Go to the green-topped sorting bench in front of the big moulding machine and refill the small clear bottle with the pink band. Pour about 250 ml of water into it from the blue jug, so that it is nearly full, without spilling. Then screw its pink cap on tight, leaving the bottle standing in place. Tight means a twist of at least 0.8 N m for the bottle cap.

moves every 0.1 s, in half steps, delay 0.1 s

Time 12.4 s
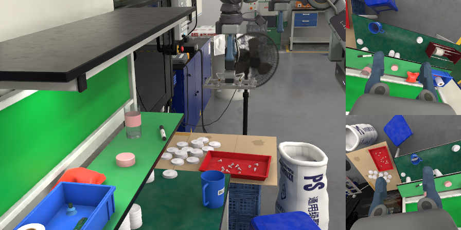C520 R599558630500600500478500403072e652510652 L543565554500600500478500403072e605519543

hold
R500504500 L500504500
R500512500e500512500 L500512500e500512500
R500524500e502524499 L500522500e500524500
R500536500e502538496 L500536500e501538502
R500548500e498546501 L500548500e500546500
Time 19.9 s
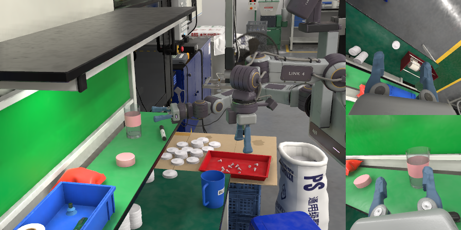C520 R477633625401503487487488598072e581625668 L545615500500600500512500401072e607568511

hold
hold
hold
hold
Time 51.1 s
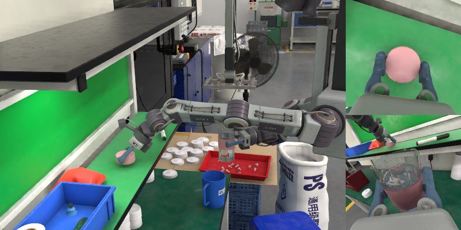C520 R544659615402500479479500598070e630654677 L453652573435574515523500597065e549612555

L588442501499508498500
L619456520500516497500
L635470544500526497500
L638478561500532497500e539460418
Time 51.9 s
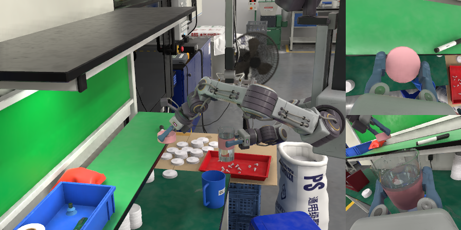C520 R544659615402500479479500598070e630654677 L492640587440574531547501588065e560591525

L634484578500538497500
L632484576499538498500
L632484576499538498500
L635484576499538498500
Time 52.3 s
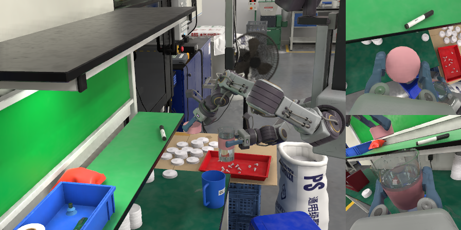C520 R544659615402500479479500598070e630654677 L516637600449574544566501575065e563587522

L630488573500536497500
L621492568500534497500
L599502557500528497500
L578512543502522499500
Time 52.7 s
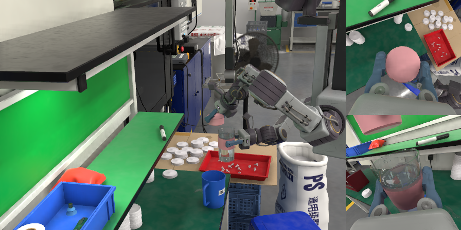C520 R544659615402500479479500598070e630654677 L536635611458574552578501562065e566582526

L550528527500516500500
L527538514
L509534505
hold
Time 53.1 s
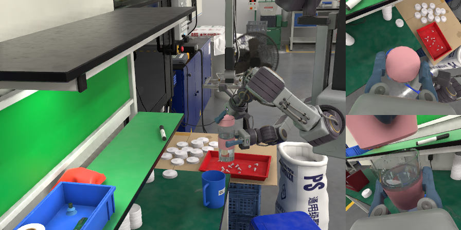C520 R544659615402500479479500598070e630654677 L547639617464574557585501553065e565581530

hold
hold
L502504499
L503510498
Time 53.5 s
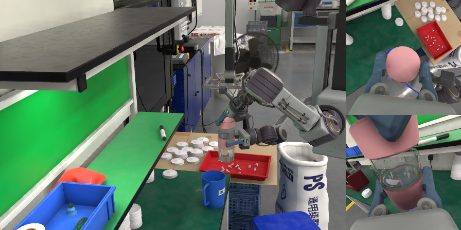C520 R544659615402500479479500598070e630654677 L547641617464574557585501553065e564581531

L503514498
L500514497500500500510
hold
hold
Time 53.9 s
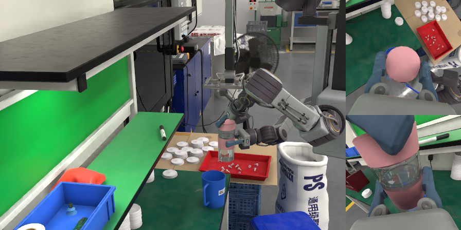C520 R544659615402500479479500598070e630654677 L547643617464574557585500553066e564582531

L498502501
L498500501499500498500
L500500500492498493500
L500498500483498488500
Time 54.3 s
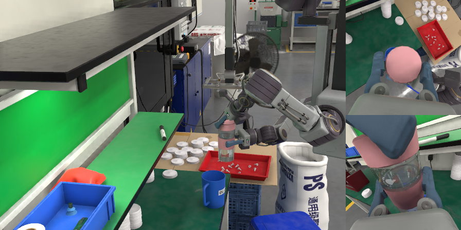C520 R544659615402500479479500598070e630654677 L547643617465575556585500553072e564582531

L500496500472498481500
L500496500463498476500
L500494500458496472500
L502494499456496471500
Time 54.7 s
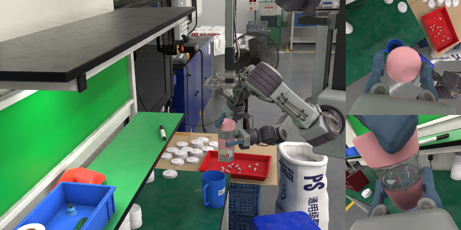C520 R544659615402500479479500598070e630654677 L547643617474587542584500554072e565579537

L503494500458494470500
L503494498458492470500
L503494498458486470500
L505494496460480473500
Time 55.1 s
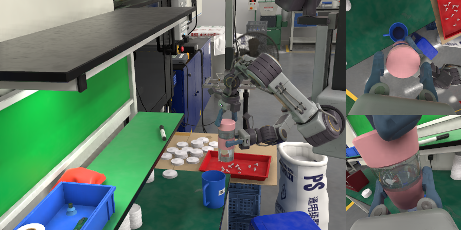C520 R544659615402500479479500598070e630654677 L547642616490598516582499558072e568575550

L503498498474470480500
L502504499486462488500
L500514497495462497500
L500520500497470500460
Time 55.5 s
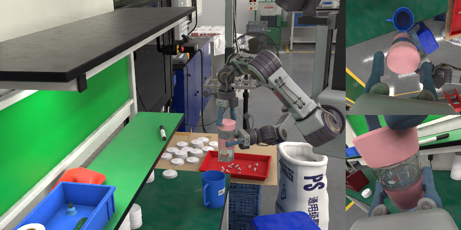C520 R544659615402500479479500598070e630654677 L548642616501600500569499572072e571575563

L500516500500482500460
L500508500500492500460
L500502500500498500460
L500502500500500500490
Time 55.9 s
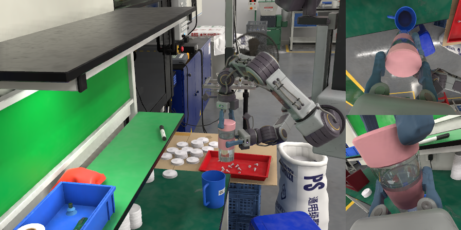C520 R544659615402500478478499598070e630654678 L548644616501600500561500579067e570577563

L500502500500500500490
L500502500500500500490
hold
hold
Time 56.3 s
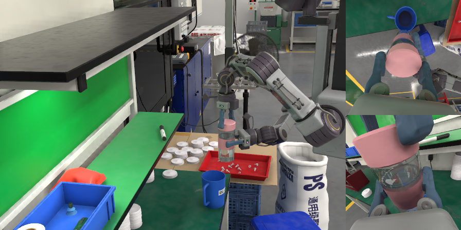C520 R544659615402500478478500598070e630654678 L548644616500600500561500579066e570577563

hold
hold
L500502500500512500500
L500504500500536500500
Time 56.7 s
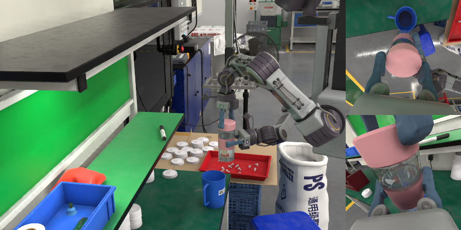C520 R544659615402500478478500598070e630654677 L548644616500600500561500579066e570577563

L500504500500568500500
L500502500502600499500
L500502500502620499500
L500502500502630499500
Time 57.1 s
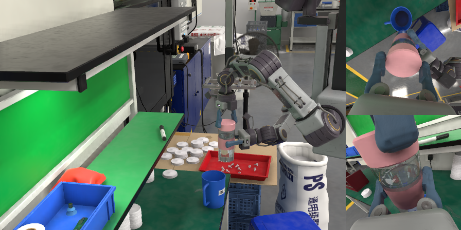C520 R544659615402501479479499598070e630654677 L548644616500600500589500546066e571575564

L500504500502634499500
L500502500502634499500
L500502500502634499500
L500502500502634499500
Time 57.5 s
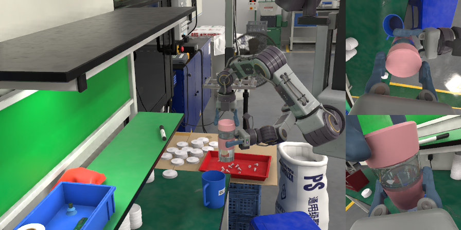C520 R544659615402501479479500598070e630654677 L548644616500600500594500467066e575572564

L502504499500634500500
L502502499499634498500
L500502500499634498500
R500496500501500502500 L500502500499634498500
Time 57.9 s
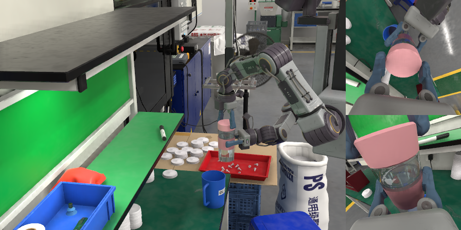C520 R544659615402500479479500598070e630654677 L548644616501600500540500408066e579570565

L499504498500634500500
L499502498500634500500
L499502498500634500500
L500502500498634501500
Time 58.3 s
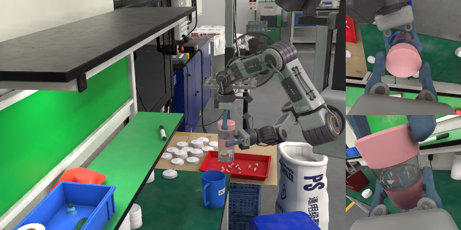C520 R544659615402500479479500598070e630654677 L548644616501600500460500408066e583568566

L500504500498634501500
L500504500500634500500
L500502500500620500500
L498502501500598500500
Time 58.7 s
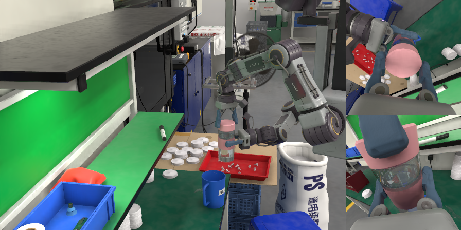C520 R544659615402500479479500598070e630654677 L548644616501600500406501466066e588567569

L500502503500572500500
L501504502500554500500
R499498498 L500502500500544500500
L500502500500536500500
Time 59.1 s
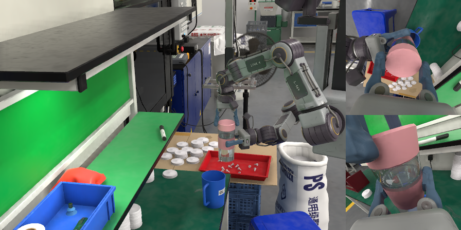C520 R544659615402500479479500598070e630654677 L548644616500600499400500507066e590567571

L498502501500532500500
L501504502500530500500
L501504502500530500500
L501502502500530500500
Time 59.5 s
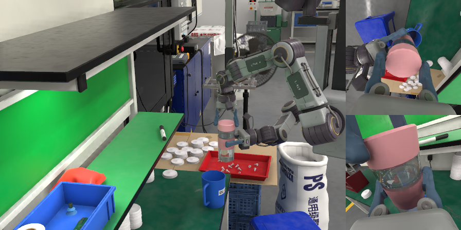C520 R544659615402500480480500598070e630654677 L548645616500600499404500528066e591567572

L501502502499530498500
L501502502499532498500
L501504502499530498500
L501504502500526500500
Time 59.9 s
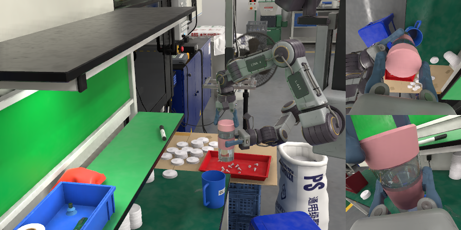C520 R544659615402500481481500598070e630655676 L548644616500600499410500543066e592567573

L503504500500520500500
R500498500500500500500 L500500500500498500500
hold
hold
